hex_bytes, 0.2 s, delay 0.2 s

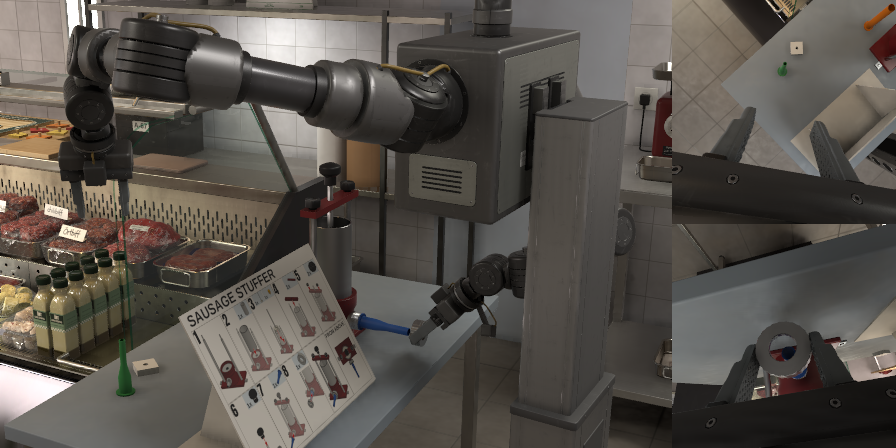R 177 786 1797, -62 72 31, -46 0 -89, 53. L -387 429 1494, -5 93 37, 99 0 14, 60. Base. Camera 842, 0 29 96, 100 0 0

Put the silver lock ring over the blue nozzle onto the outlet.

7B68058558008008009AB800800800800800800754800800800
